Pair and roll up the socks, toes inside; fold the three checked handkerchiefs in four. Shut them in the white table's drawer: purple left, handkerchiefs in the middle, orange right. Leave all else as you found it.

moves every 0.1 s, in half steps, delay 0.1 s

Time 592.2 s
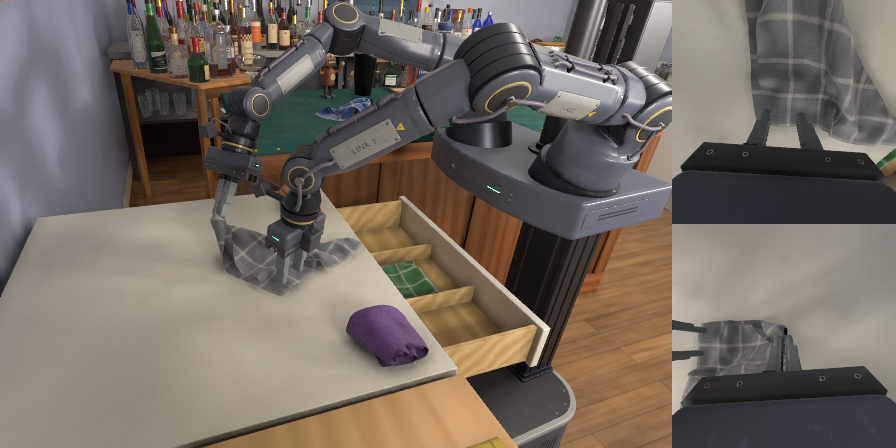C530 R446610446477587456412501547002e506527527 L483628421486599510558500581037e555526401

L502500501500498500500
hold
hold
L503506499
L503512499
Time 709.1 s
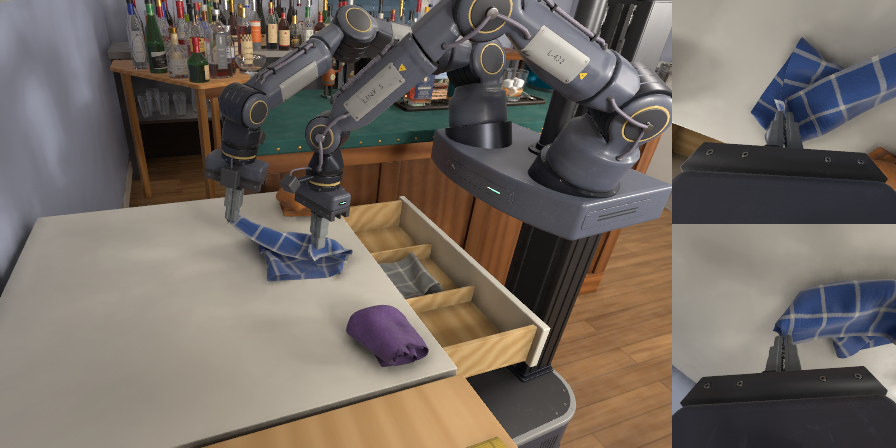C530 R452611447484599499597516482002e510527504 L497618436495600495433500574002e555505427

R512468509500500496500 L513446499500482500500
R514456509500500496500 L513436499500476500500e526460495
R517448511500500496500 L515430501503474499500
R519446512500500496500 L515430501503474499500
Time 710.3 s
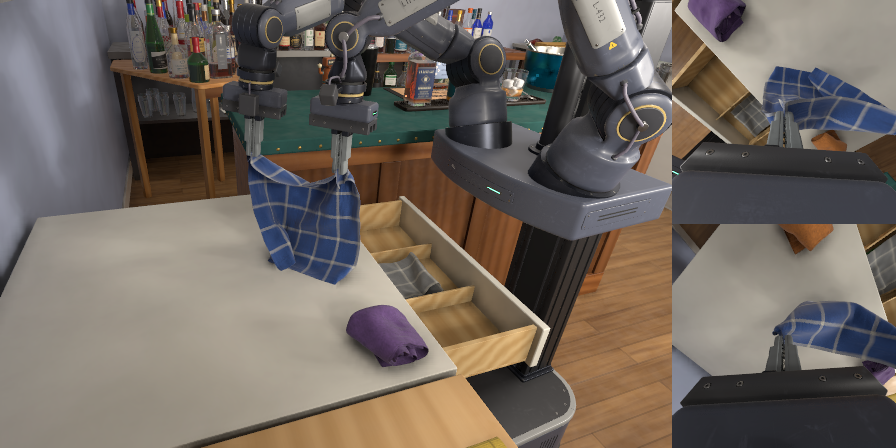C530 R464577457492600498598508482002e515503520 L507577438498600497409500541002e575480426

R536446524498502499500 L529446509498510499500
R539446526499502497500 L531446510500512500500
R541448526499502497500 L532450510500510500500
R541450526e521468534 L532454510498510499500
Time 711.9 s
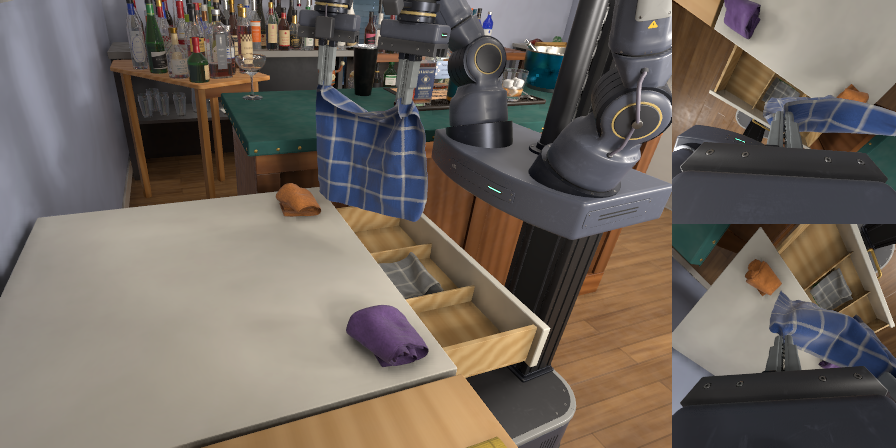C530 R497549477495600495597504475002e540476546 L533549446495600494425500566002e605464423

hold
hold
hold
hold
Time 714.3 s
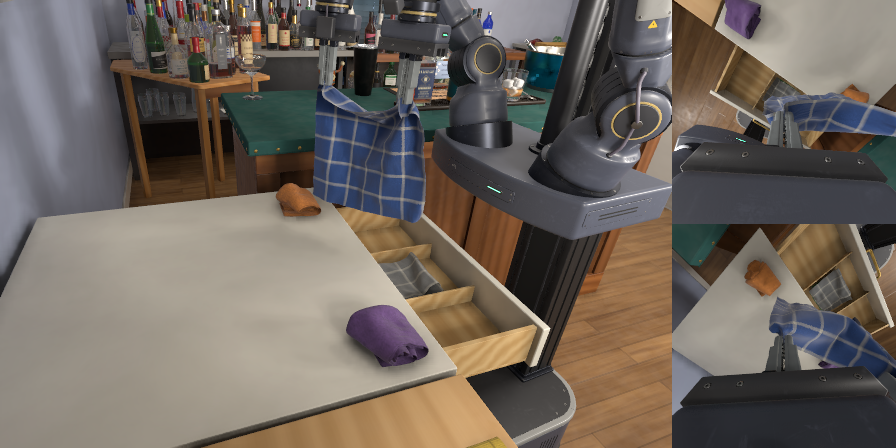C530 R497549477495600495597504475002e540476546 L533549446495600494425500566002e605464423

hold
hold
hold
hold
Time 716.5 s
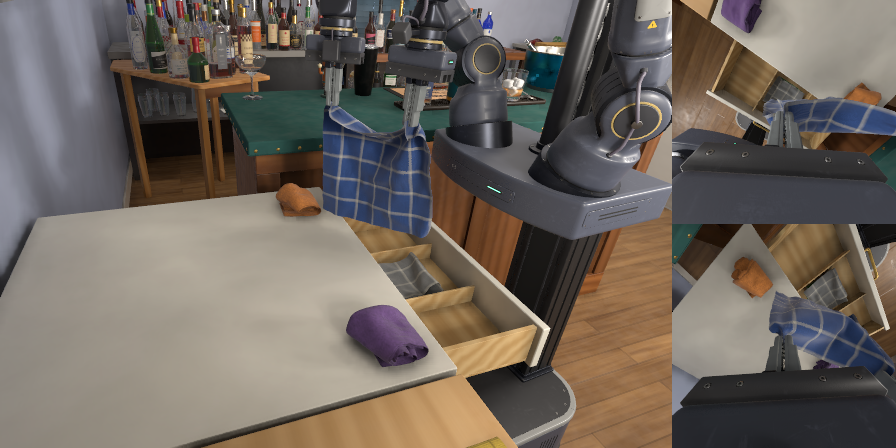C530 R501562477498599490597500477002e539478547 L537562446495600494425500566002e603464423

R479542477493500502500 L481542476
R475542471493498502500 L475542469497500503500
R472538466493498502500 L472538466497500503500
R471536463495498502500 L473534464497500503500
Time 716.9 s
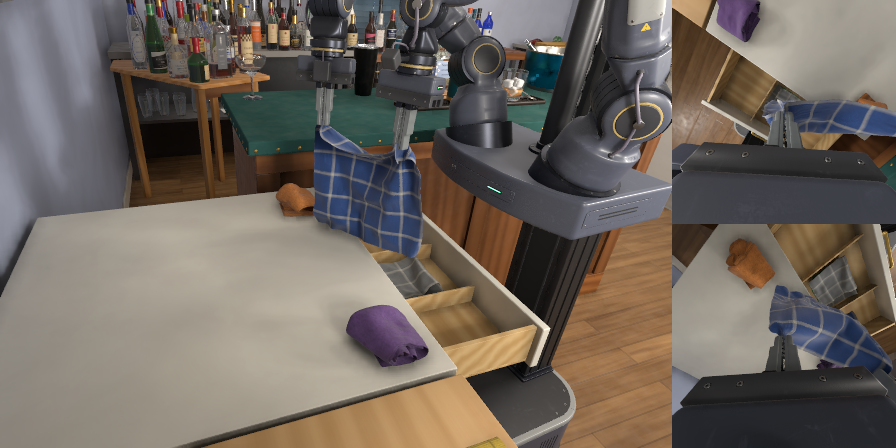C530 R495571471497599485598500478002e531484544 L531571440493599491425500566002e596467424

R473534464495500502500 L473534464497500503500
R472536466495500502500 L471536463497500503500
R472534466493500502500 L472536466499500504500
R474536467493502502500 L473538469499500504500
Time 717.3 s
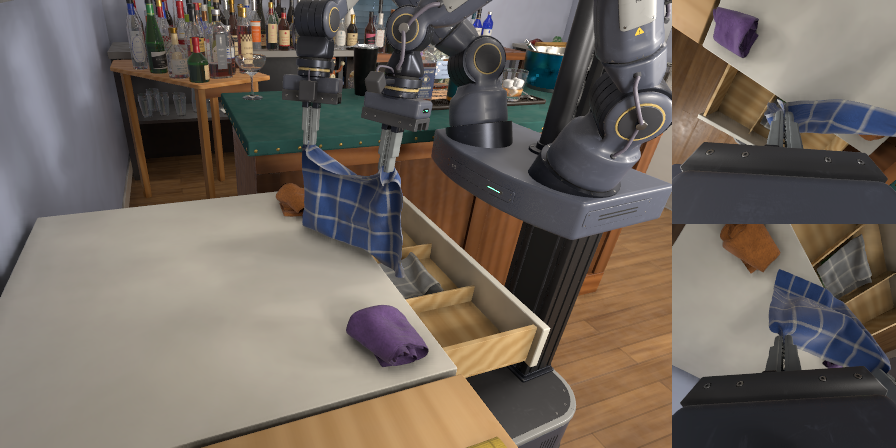C530 R489579464496598481598500479002e524490539 L525579432491599490425500566002e589471423

R473538469492502503500e469538480 L474540467497500503500
R473540469492502503500e469540480 L474538467497500503500
R473538469493504502500e472538477 L473538469497500503500
R474538467493504502500e476538474 L473538469
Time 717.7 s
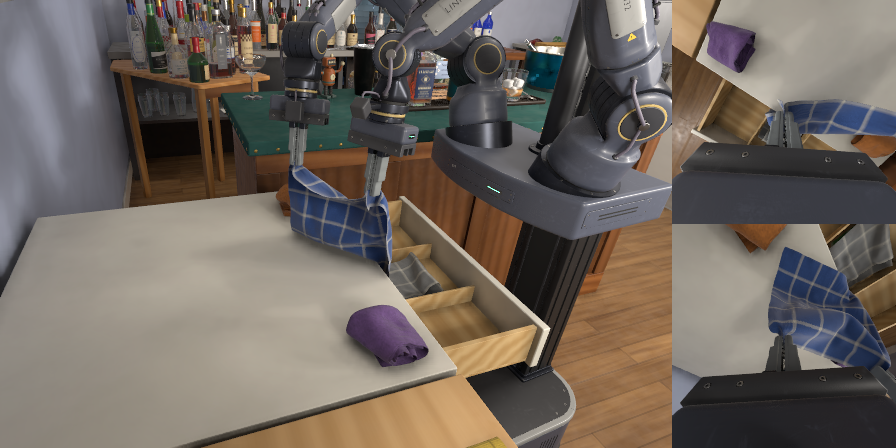C530 R482588456495597476597500477002e518498534 L518588425489599488425500566002e581476422

R473538469495504502500e478538474 L474538467497502503500
R473538469495504502500 L474538467
R474538467493504502500 L475538469497500503500
R475538469493504502500 L475538469
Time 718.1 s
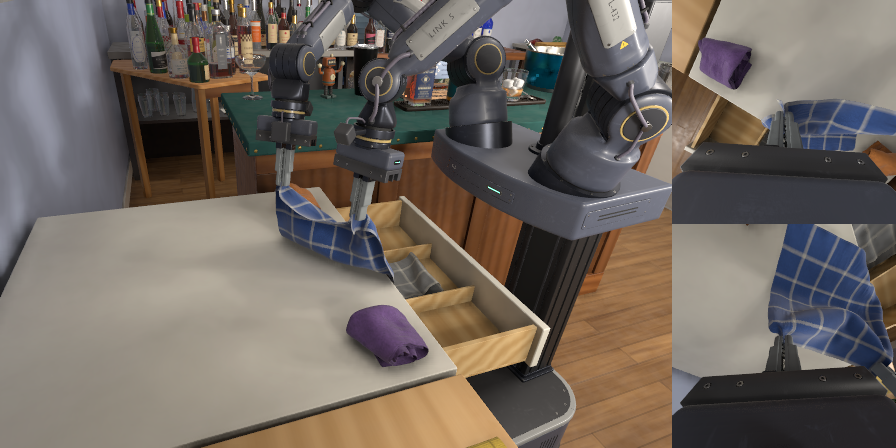C530 R477595450493596473597500474002e514504530 L513595419488598486425500566002e576481420

R476536472495506502500 L475536469499500504500
R476534472495506502500 L475536469499500504500
R475534469495506502500 L477534470497500503500
R475536469495506502500 L475536469497500503500
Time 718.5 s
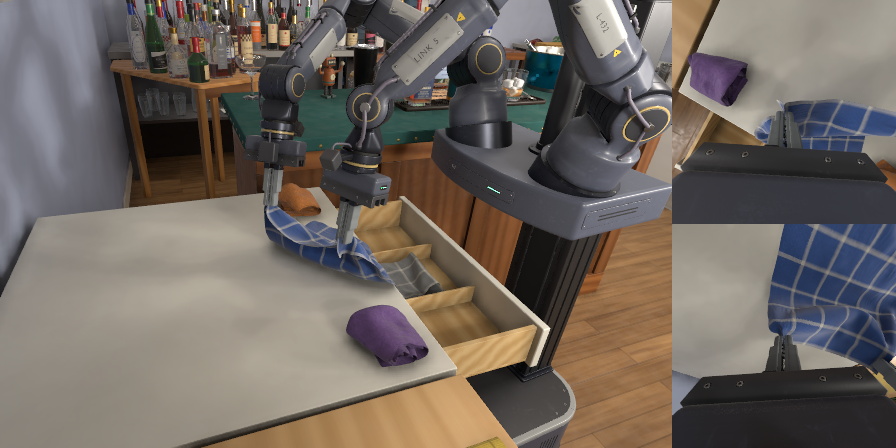C530 R471603444491595470596500471002e511512524 L507604412486598485425500566002e569487419

R475536469495506502500 L475536469497500503500
R476534472495506502500 L476534472
R476532472494508504500e490544475 L476534472497500503500
R476532472494508504500 L476532472
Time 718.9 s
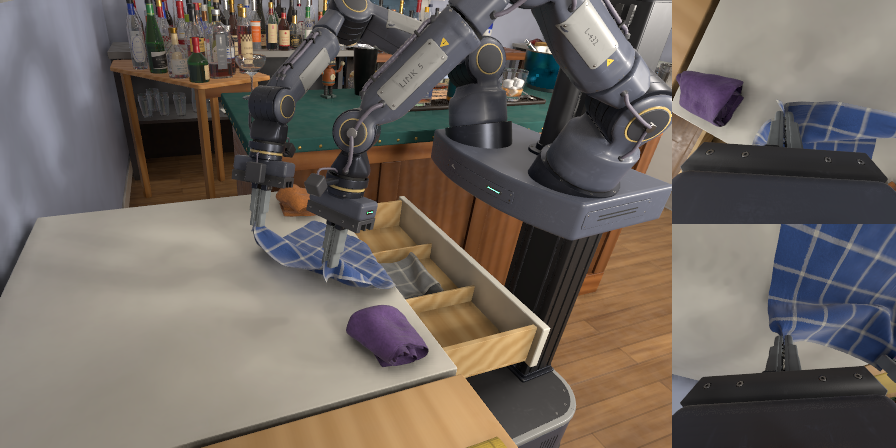C530 R465613436487593466594500465002e508522517 L501613405485597482425500566002e562497416

R476532472495508502500 L478532473
R478530473495508502500 L478530473499500504500
R480528475497508503500 L480528473497500503500
R480526475497508503500 L480526475e485538484
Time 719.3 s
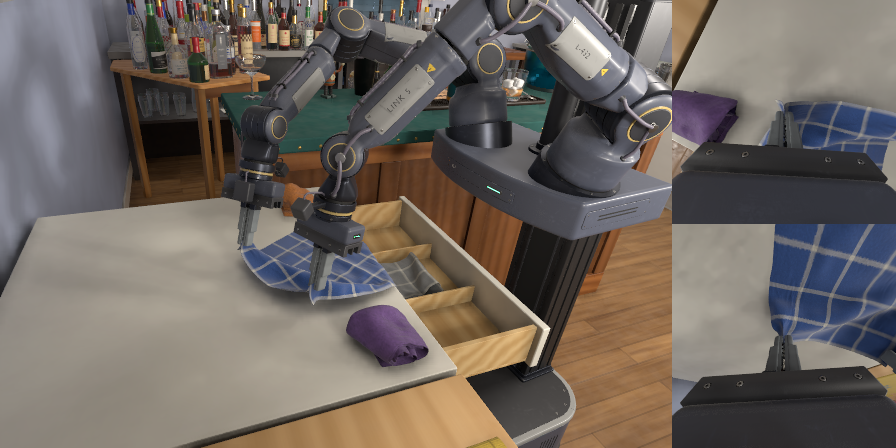C530 R460619431485592464592500461002e508529512 L496619399483597481425500566002e559503414

R480526475495508502500 L480526475497500503500e486540482
R480526475495510502500 L480526475e489538485
R481522478497510503500 L481524478
R484518479497508501500 L484520481497502501500
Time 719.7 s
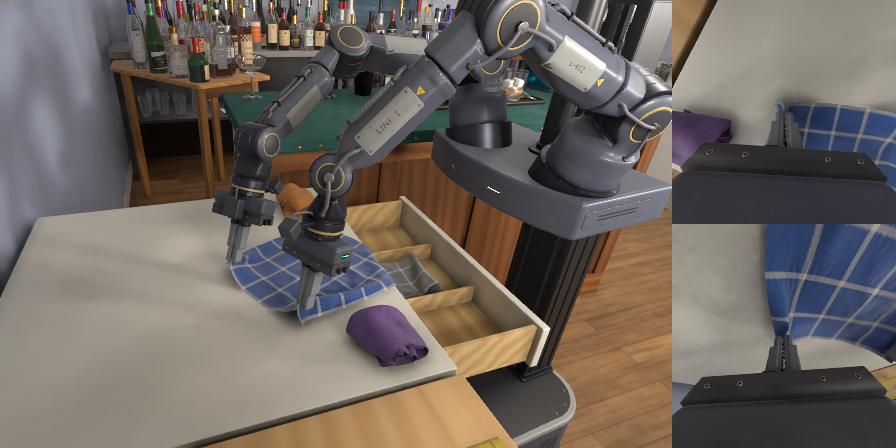C530 R455626425480591463589500454002e509538504 L491626393482596480425500566002e556512411

R486516482497508501500 L486516482
R487514484497508503500 L487516482499500502500
R487514484497508503500 L487514484499500504500
R490510488497508501500 L492512488
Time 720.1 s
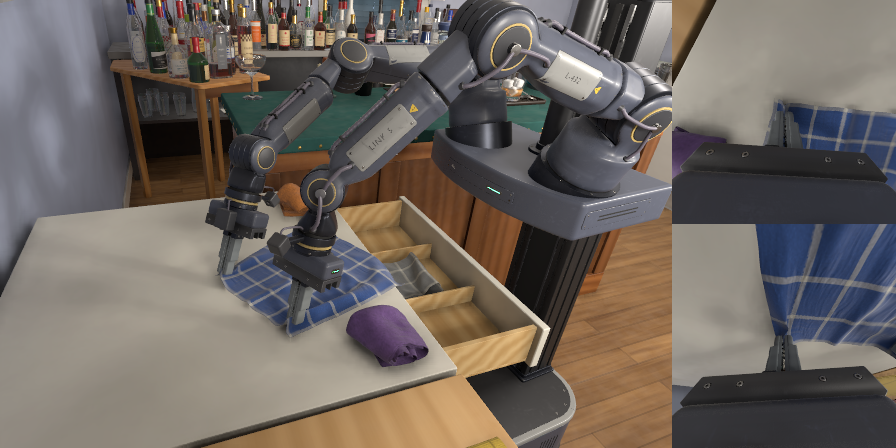C530 R451629421477590462586500449002e510544499 L488630389481596479425500566002e554517409

R495506492497506501500 L493506491
L498502495
R502500501 L500500500
hold
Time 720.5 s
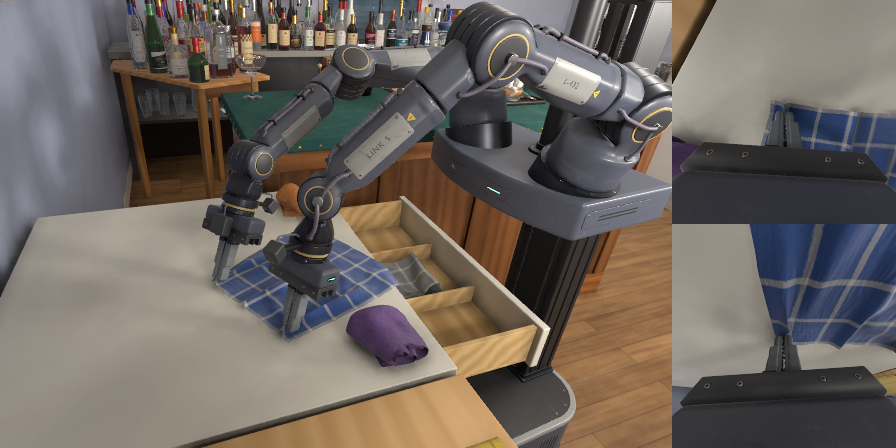C530 R450630420476589462585500447002e511546497 L487631388480596478425500566002e554519408

hold
R501500503 L504500501
R499502502 L504502500
hold
R501500503
hold
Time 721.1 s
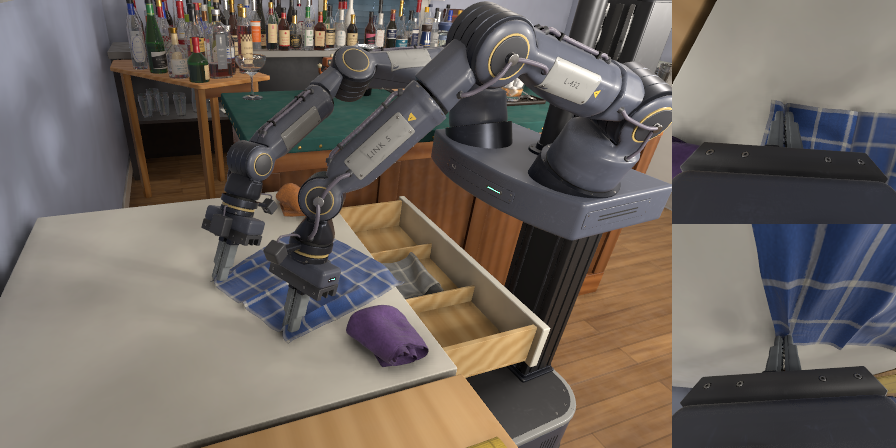C530 R450631420476589461585500447002e511547497 L487631388480596478425499566002e554519408

hold
R501500503500500500510 L503502499498500499510
R502502501500500500507 L503502499498500499507
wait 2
L502498501500500500500
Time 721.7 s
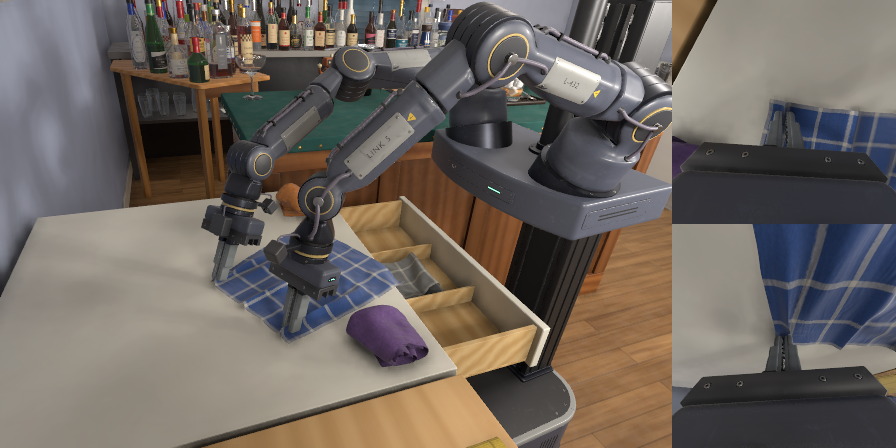C530 R450631420476589461585500447007e511547497 L487631388480596478425500566012e554519409

hold
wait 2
R501498503500500500508 L503498499500500500508
R498498506 L506498496
R495498507500500500517 L508498495500500500517
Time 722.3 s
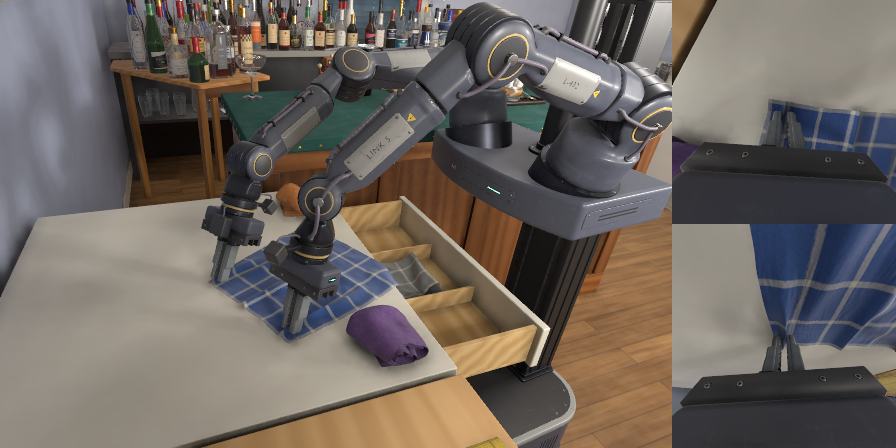C530 R450631420476589462585500447008e511547497 L487631388481596478425500566007e554519409

R495498507 L508498495
R496498505500500500507 L508500495500500500519
R496498505 L508500495
R496498505500500500506 L508498495500500500506
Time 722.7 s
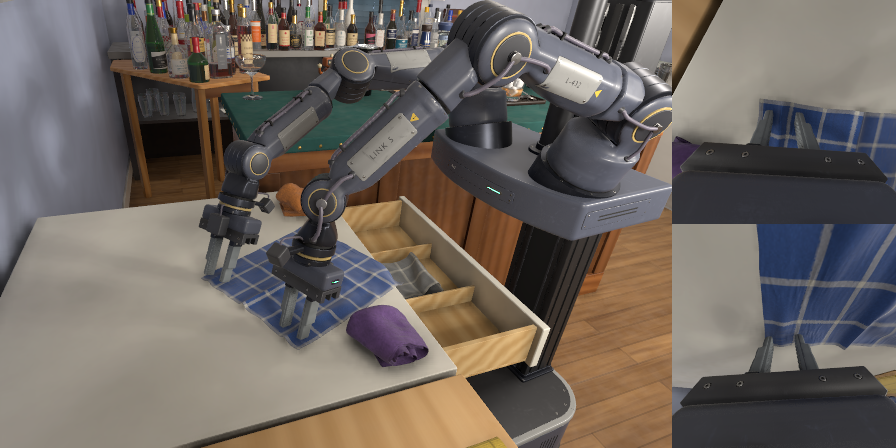C530 R448631421476589462585500447031e511548497 L488631386481596478425500566032e554519408

R495500507 L508498495
R495498507 L508498495
R493498506 L508498495
R496498505 L508498497
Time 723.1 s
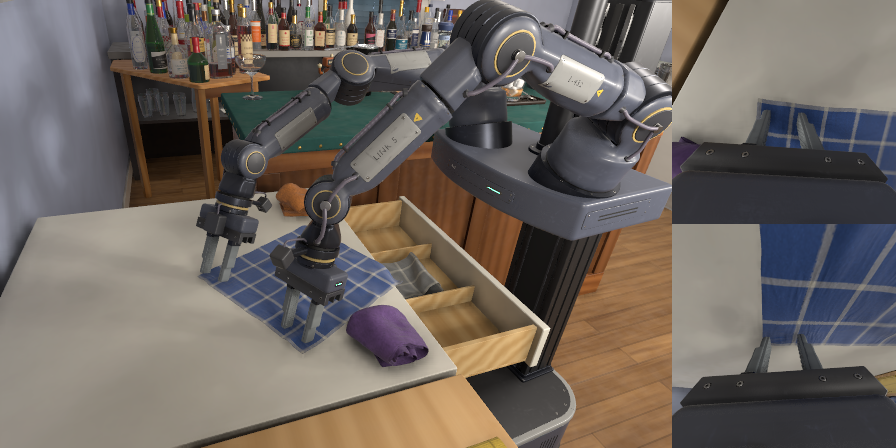C530 R446631422476589462585500447037e511549497 L490631385481596478425500566038e555518407

hold
hold
hold
R501492503 L502492501
R503484503 L502484501
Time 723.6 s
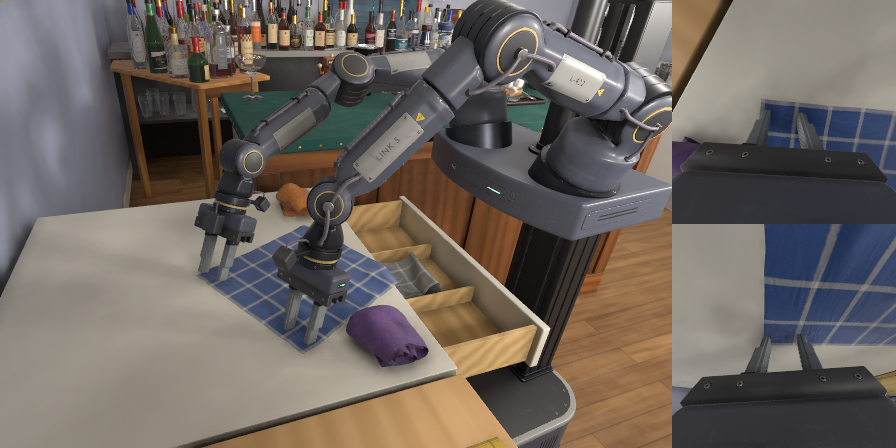C530 R446631423476589462585500447037e511549497 L491631385481596478425500566038e555517406

R505474504 L503474503
R506470507502498501500 L504470506500502500500
R507470509506488500500 L506472507501514498500
R511476511512476496500 L510476508501528496500
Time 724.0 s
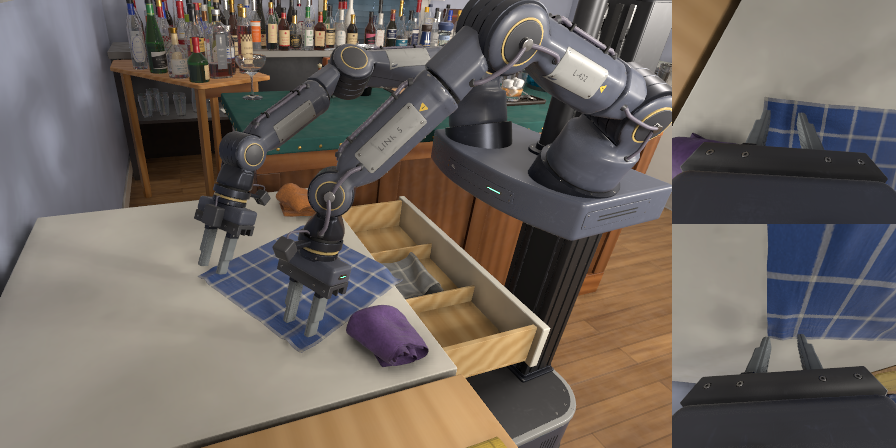C530 R446626424477590462586501448037e510544499 L491626385480596478426500568038e558513406

R514478514517472496500 L514480509502534494500
R516480519519470496500 L516482515502536494500
R517480523519468496500 L519482518502536494500
R520484525519468496500 L522482521504536495500
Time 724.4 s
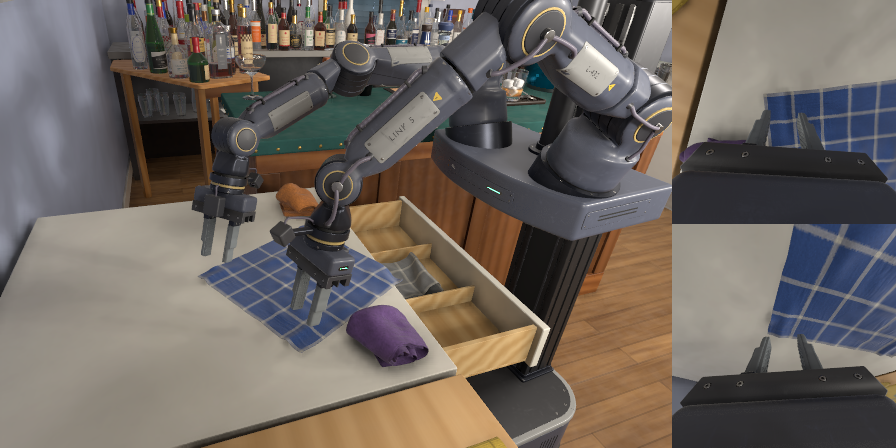C530 R448621427487594470595503468037e511544496 L494622388480597485446502584038e562509400

R524486526519470496500 L524486522504536495500
R524486528519470496500 L524486520501538496500
R523488530517470496500 L526488521501538496500
R522490527517470496500 L526490523502536494500
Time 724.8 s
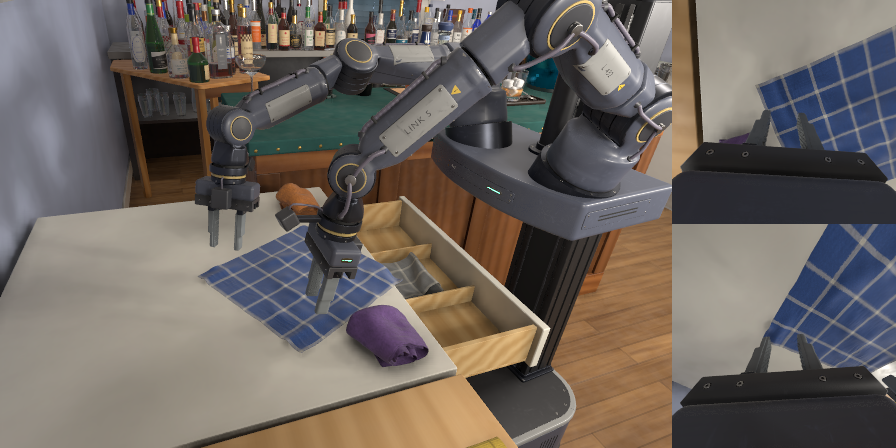C530 R452619432495598481600503491037e512542495 L498619392480598492471501596038e567506395

R522492527519468496500 L526494521502536494500
R520496525519468496500 L523496517502536494500
R519498522516468502500 L523498513502536494500
R517500522515468506500e496488509 L520498514500536496500
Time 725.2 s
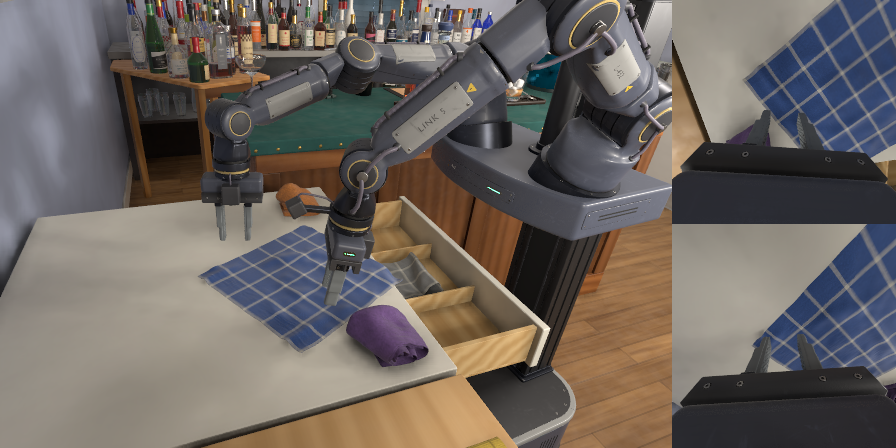C530 R456618437501600492599500512037e513542493 L503618395482598498495501600038e570505392

R517498523514466508500 L522500515500538496500
R517500522514466508500 L520500514500538496500
R518502520514466508500 L521502512498538495500
R516502519514468508500 L521502512497536497500e508512484
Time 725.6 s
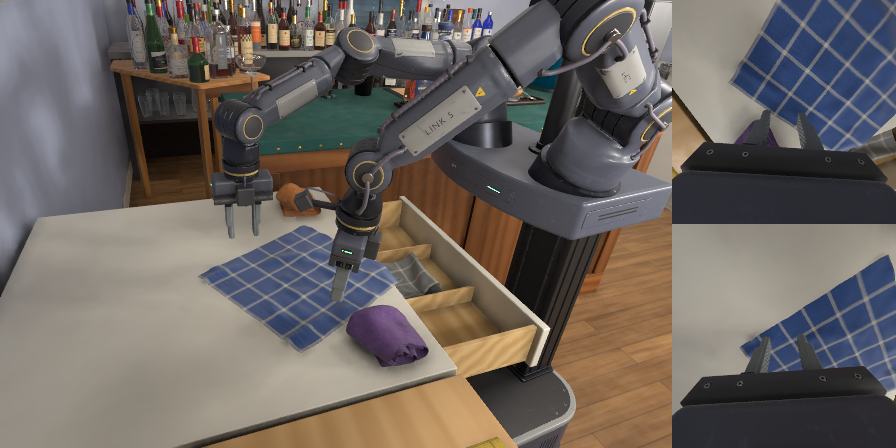C530 R460618442495600504592503540037e512535497 L508618398486599503527501596038e573506388

R514502518512468507500 L522504510499536497500e509514482
R514504518512468507500 L520504510500536496500e506512485
R516506519514466508500 L519506512498538495500
R514508518514468508500 L519508512497536497500
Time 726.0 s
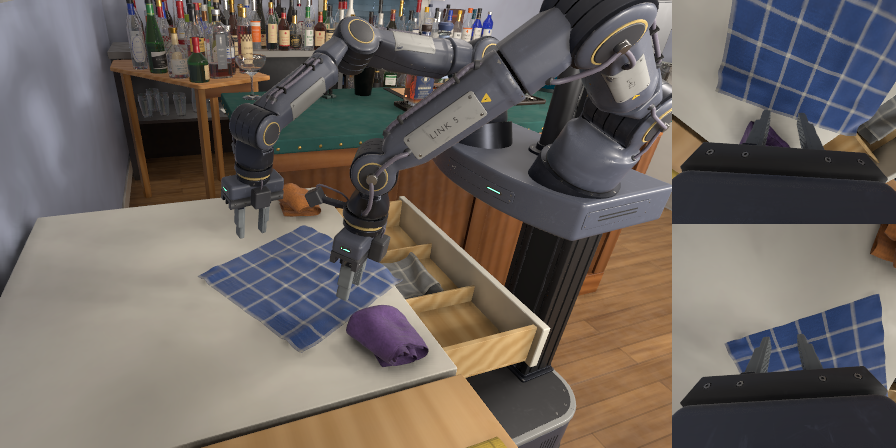C530 R462619445488599512579502561037e512531498 L512619401490599505552501585038e574508384

R512508513511476504500 L516508508499528497500
R507504509507482503500 L512506507501518498500
R505502504 L507504505501510498500
hold
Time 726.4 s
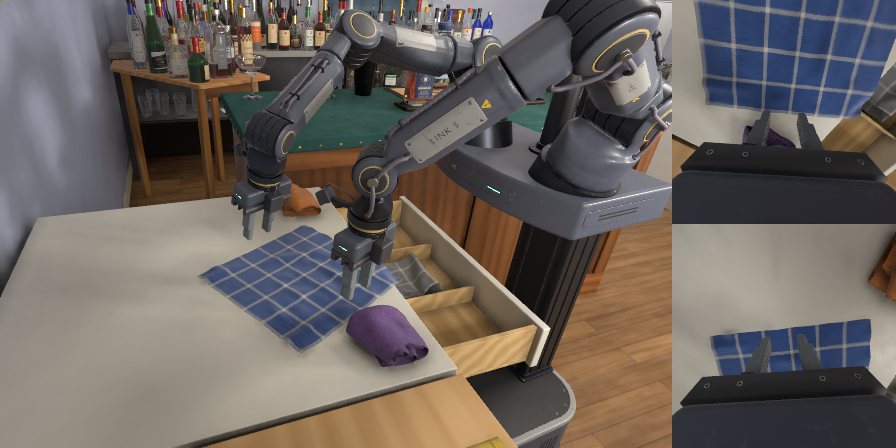C530 R464621448482597516567500574037e512529498 L515621402493600506567500574038e574509383

hold
hold
R503512503 L502512501
R503528503 L501528503
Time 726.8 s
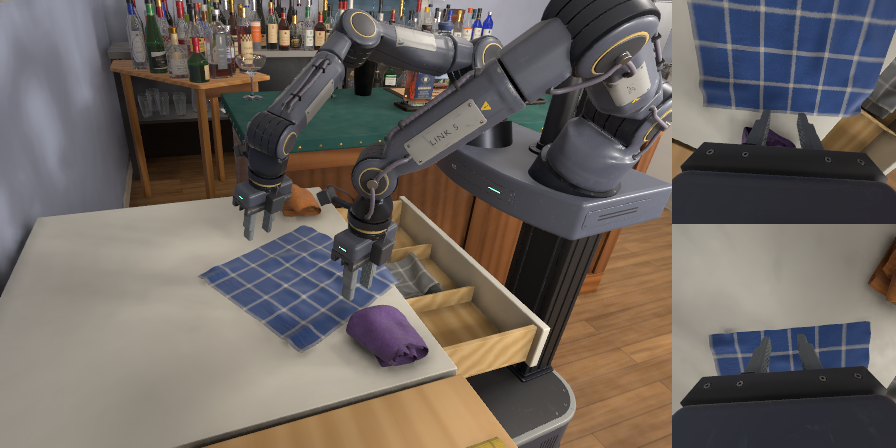C530 R465622448482597516567500574037e512530498 L515622402494600506568500574038e574510383

R501534503 L500536504
R501532503 L500534504
R501520503 L503520503
hold
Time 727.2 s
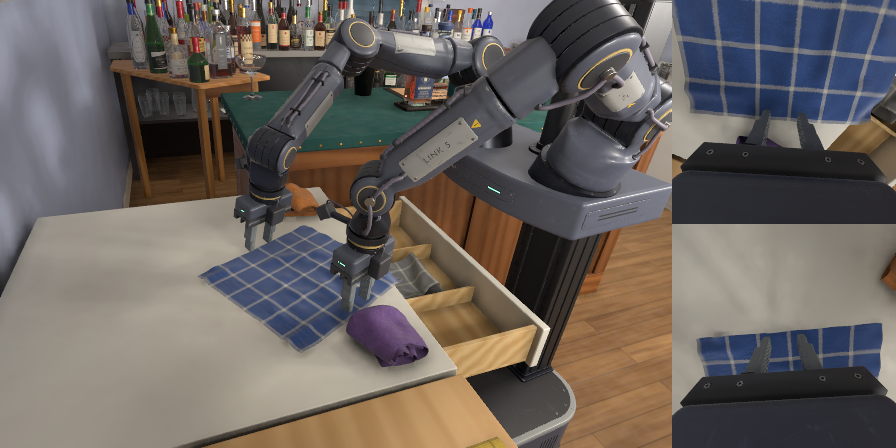C530 R464629448483597516567500574037e512534497 L515629403494600506567500574038e571514384

L502498501
hold
L502500501
R502504501 L501504503
R502510501 L501510503
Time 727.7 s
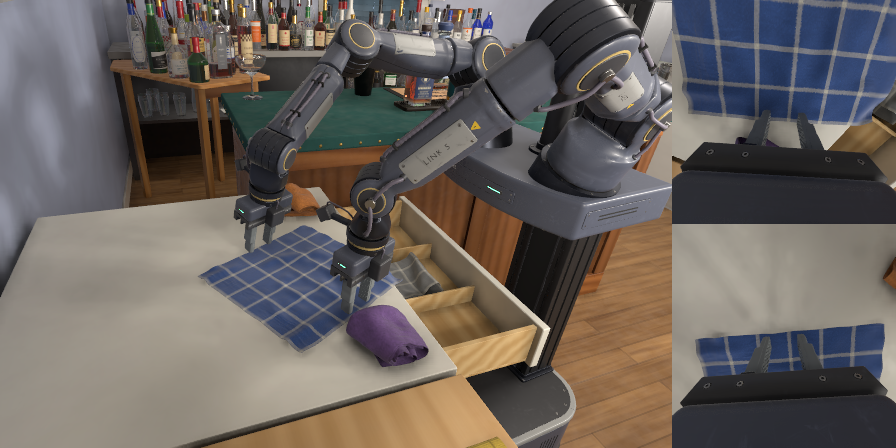C530 R464629448482597516567500574037e512534497 L515629403494600506567500574038e571515384

R502514501 L502512501
R501512503e498518499 L502512501
Re497516503
hold
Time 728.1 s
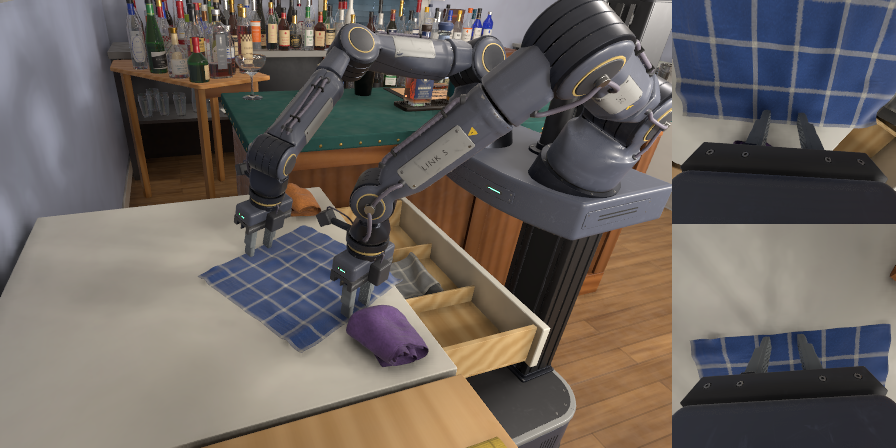C530 R464631448482597516567500574037e511536497 L515632403494600506567500574038e570516384

hold
R502502501
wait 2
R503502503500500500492 L502502501500500500490
L502502501500500500490
L501502503500500500490
R502502501
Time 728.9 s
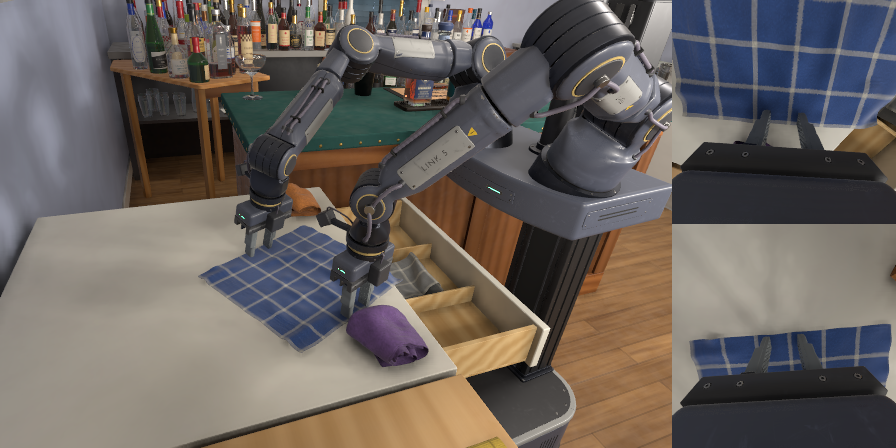C530 R464631448482597516567500574037e511537497 L515632403494600506567500574038e570516384

hold
L502502501500500500503
R501502503500500500494 L502502501500500500496
hold
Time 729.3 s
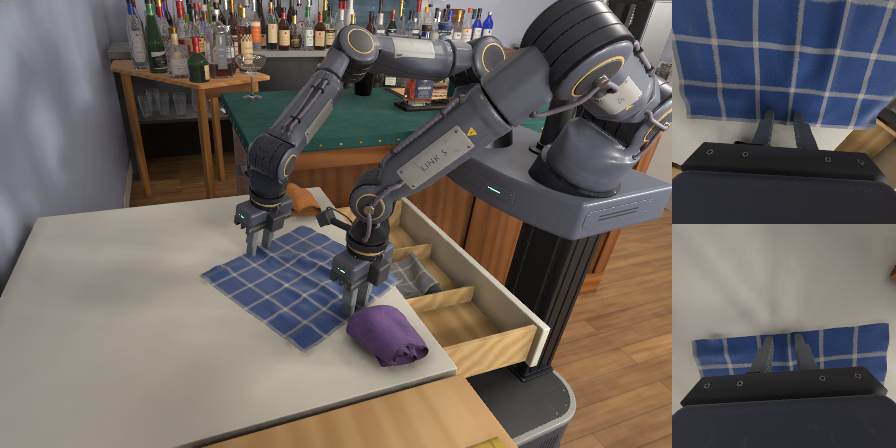C530 R464631448482597516567500574024e511537497 L515632403494600506567500574028e570516384

hold
hold
hold
hold
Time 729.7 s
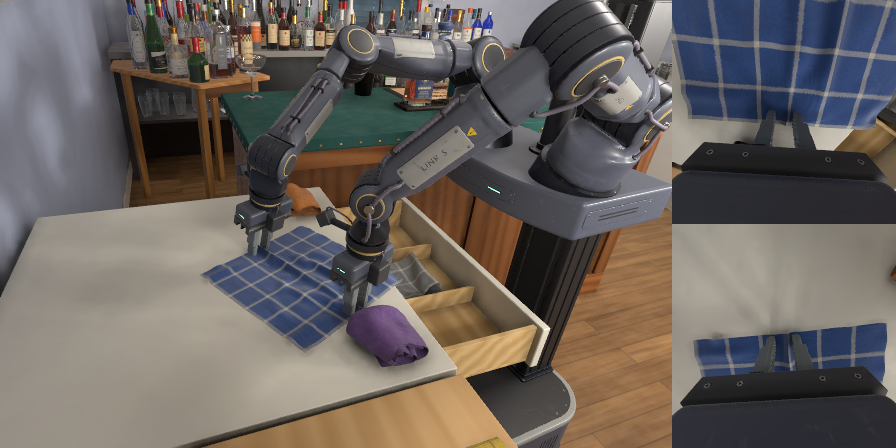C530 R464631448482597516568500574024e511537497 L515632403494600506567500574024e570516384

R504502501500500500494 L502502501500500500493
hold
hold
hold
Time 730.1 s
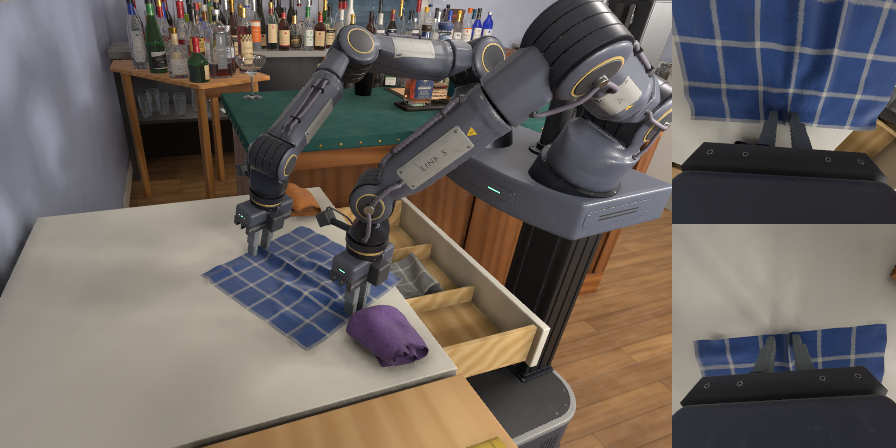C530 R464631448482597516568500574024e511537497 L515632403494600506567500574017e570516384

hold
hold
R501502503500500500493 L502502501500500500493
hold
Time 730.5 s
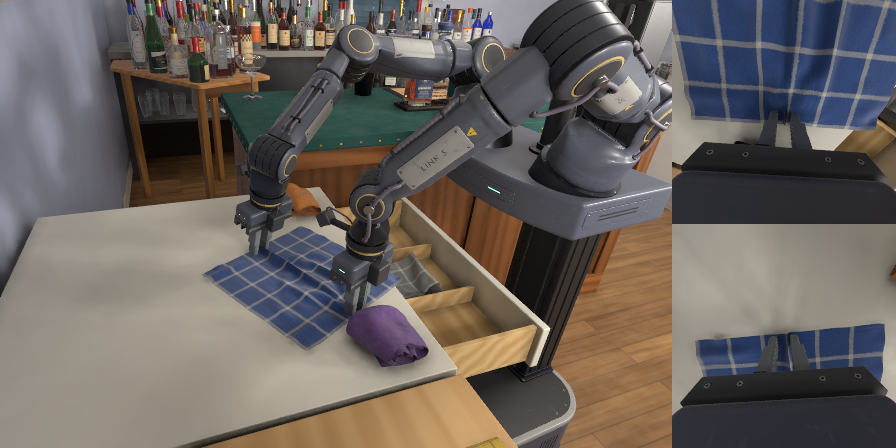C530 R464631448482597516568500574012e511537497 L515632403494600506567500574017e570516384

hold
L501502503500500500504
hold
hold
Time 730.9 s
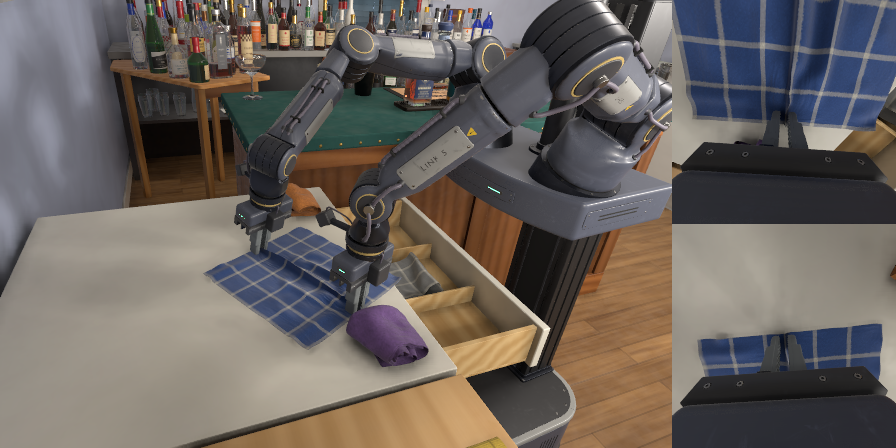C530 R464631448482597516568500574011e511537497 L515632403494600506568500574011e570516384

R502502501500500500497 L504502501500500500496
R502502501500500500504
hold
hold
L502502501500500500503
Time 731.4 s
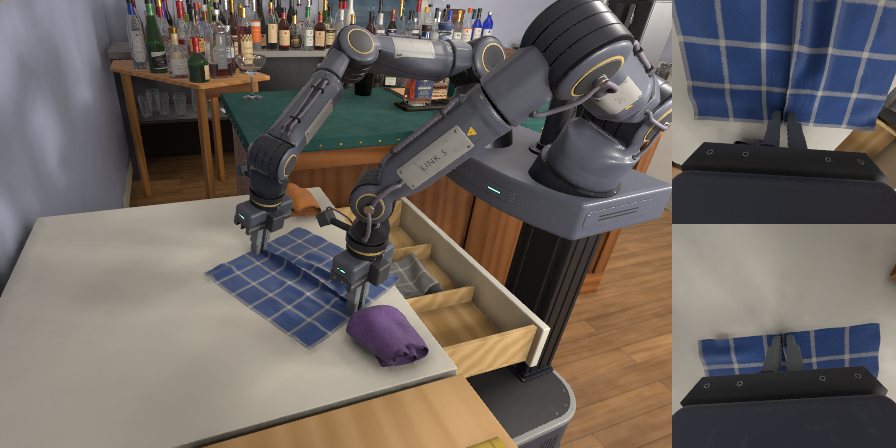C530 R464631448482597516568500574005e511537497 L515632403494600506568500574005e570516384

hold
R501502503500500500490 L502502501500500500495
hold
hold
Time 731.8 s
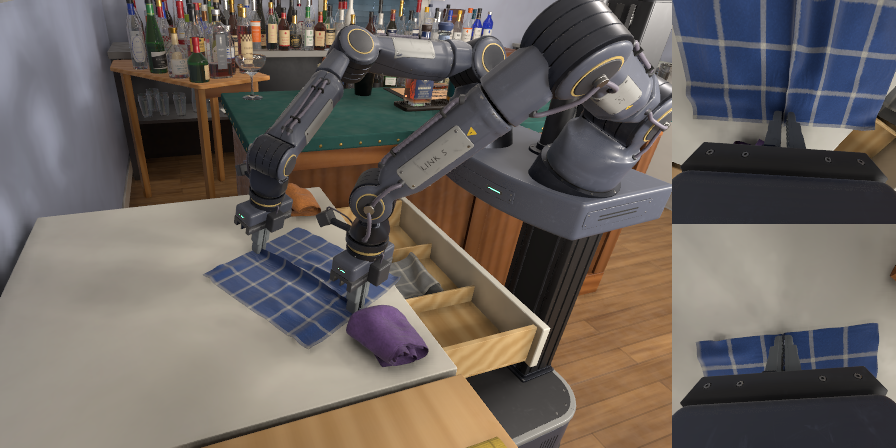C530 R464631448482597516568500574002e511537497 L515632403494600506568500574007e570516384

hold
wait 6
R502490501 L502492501
R502478501 L500478500501500503500
R502464501501500503500 L500462500
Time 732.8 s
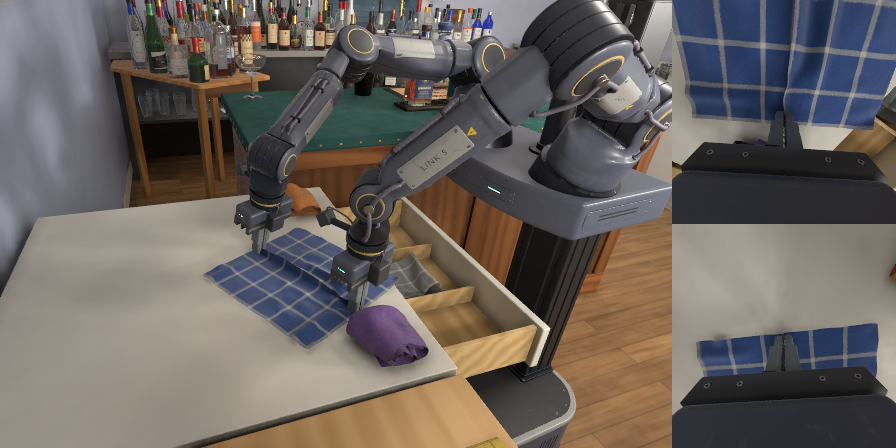C530 R464631448483597517568500574002e511536497 L515631403494600506568500574002e570516384

R502454501 L502454501
R502450501 L501450503
R502450501502498501500 L499450502502500501500
R502448501 L500448500502498501500
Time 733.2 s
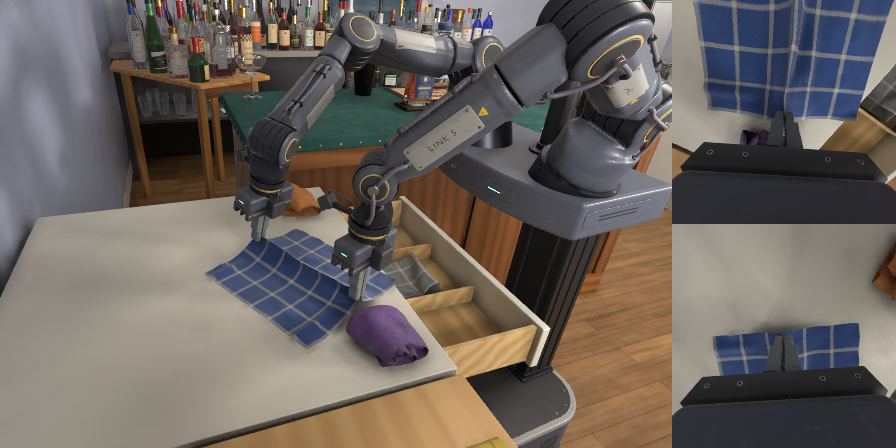C530 R464621448481597517567500574002e512528498 L514621402493600506568500574002e575508384

R501446498502498501500 L503446499
R499442497 L502444501502498501500
R497442497499496502500 L499442502501496503500e523476496
R497444497 L502444501
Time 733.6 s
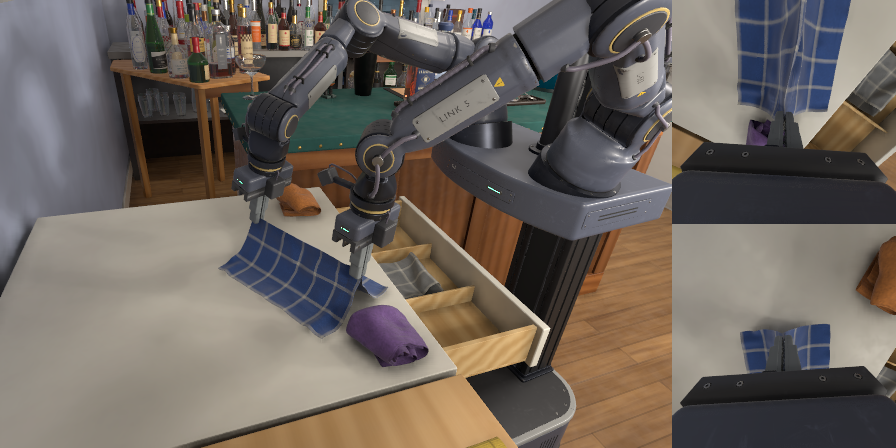C530 R464611447481596518567500575002e513523498 L514611402492599507567500575002e579503384

R496444494502496501500 L502444501500496500500
R494444493502496501500e506490496 L501444503502496501500
R491444490501494503500e505492493 L501444503502494501500
R489454485501486503500 L502454505500486500500
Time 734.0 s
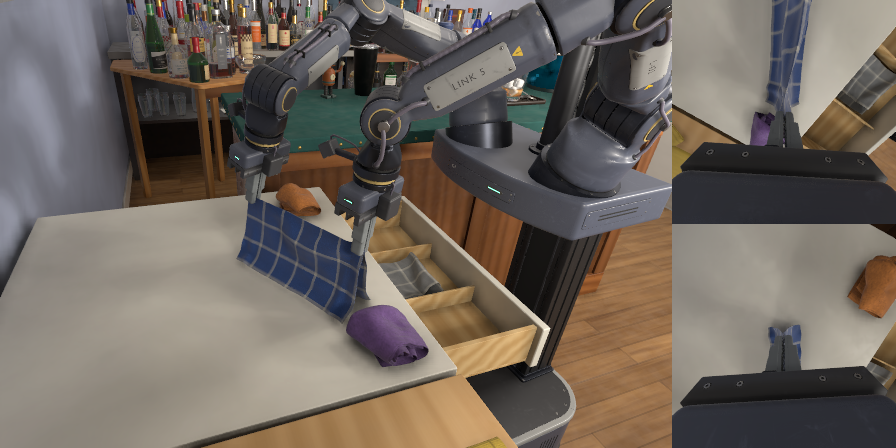C530 R462597445479596517564500577002e515517499 L514597402490599508564500577002e585495384

R484462479501478503500 L505462510500478500500
R480470473503476503500 L509470516502476501500
R478474468502474505500 L511474521501474503500
R478478462502474505500 L514478525499474502500
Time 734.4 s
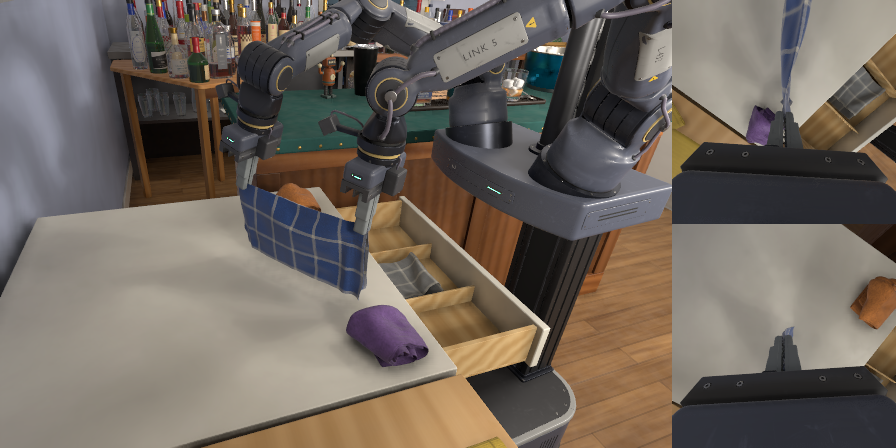C530 R459590441475596516553500585002e516517496 L515590404489599507553500585002e587491387

R480482462500474504500 L513482527500474500500
R486490465500474504500 L512490524502474501500
R489494466500474504500 L512496524501474503500
R493496467502474507500 L512496526501474503500
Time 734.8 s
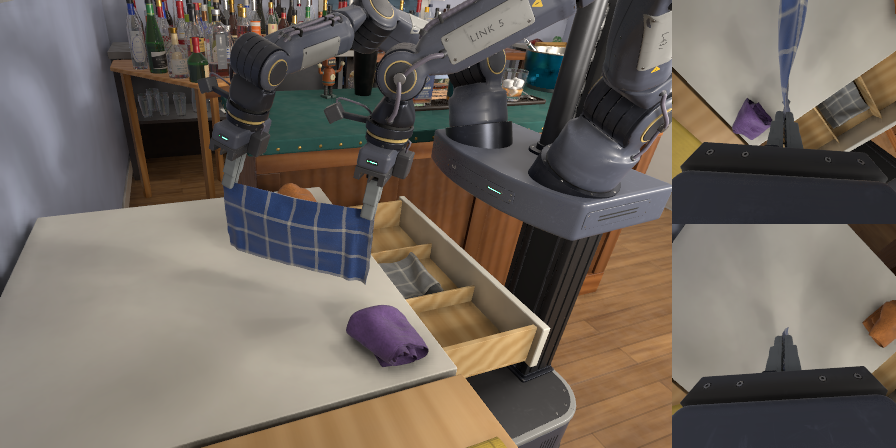C530 R454587432469594511533500594002e519522488 L518587409487599505533500594002e590485392

R496498466502474507500 L512498526499474502500
R499498463500474506500 L512498526499474502500
R499498463500474506500 L510498525501474503500
R503500463500474506500 L510498525501474503500
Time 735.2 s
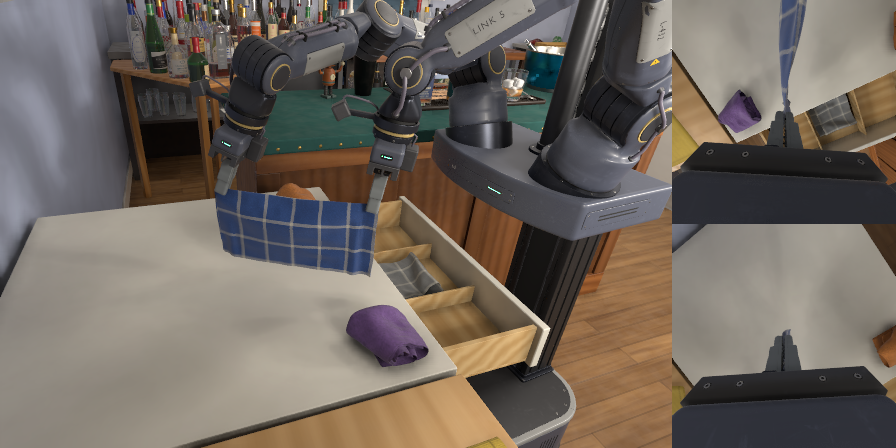C530 R453587425464593506517500599002e521523485 L520587414485599502517500599002e590482396

R507498464500474506500 L511500521499476502500
R512498464500474506500 L512500519499476502500
R517500461500474506500 L513500518500474504500
R520502458500474506500 L511500517500474504500
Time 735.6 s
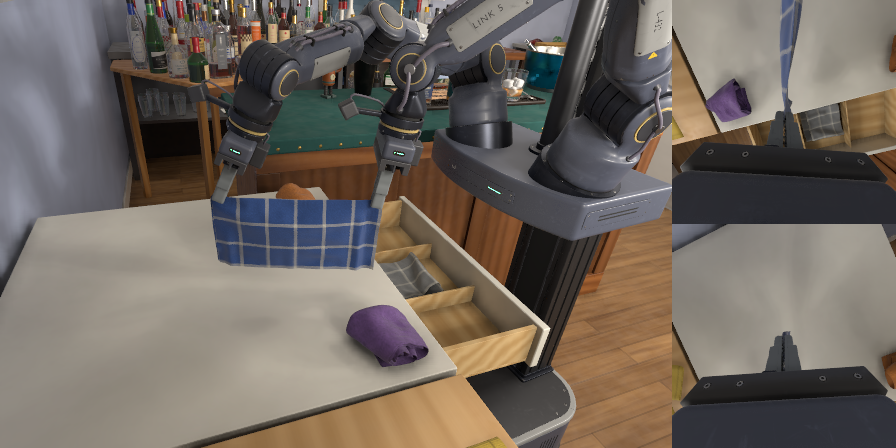C530 R454587417459591499498500600002e522524482 L522587419483599500498500600002e590479400

R521502457500474506500 L509502516499474502500
R521504457498474506500 L510504514499474502500
R522504455498474506500 L510504512499476504500
R519502462498480506500 L507502509499480502500
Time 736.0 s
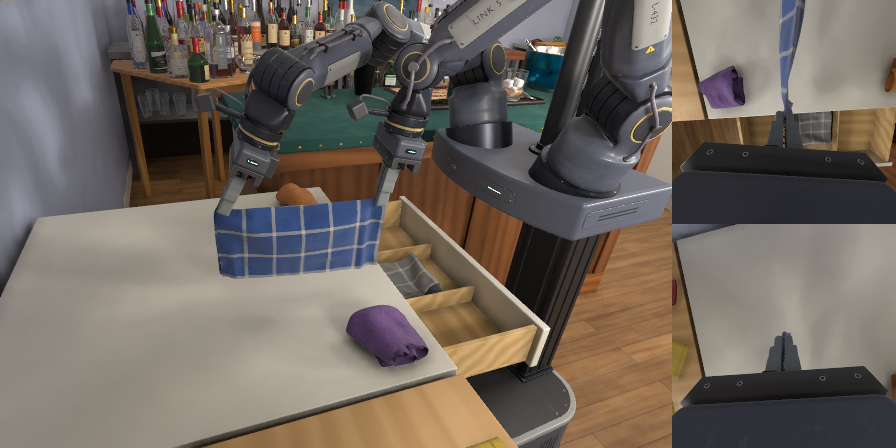C530 R458588407457590490478500598002e524525479 L524588422481598496478500598002e589476406

R514500473499486504500 L506502507499486502500
R506500489
L503498503500498500500
hold
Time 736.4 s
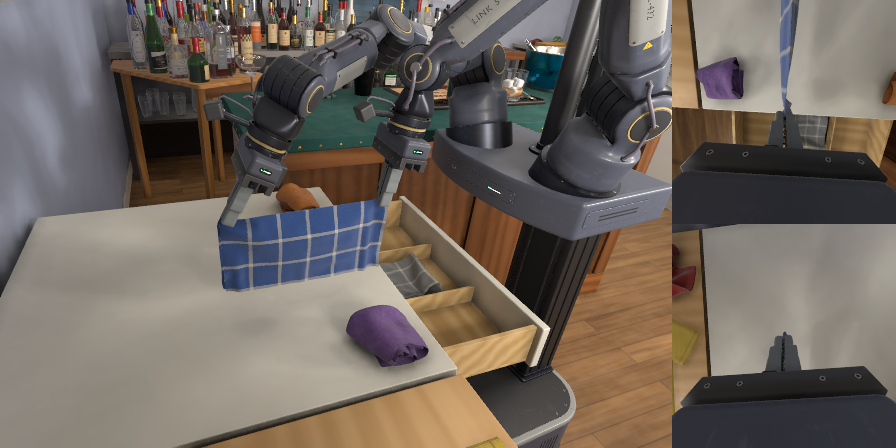C530 R461588400456588485468500595002e525526477 L525588423480598493468500595002e589475409

hold
hold
hold
hold
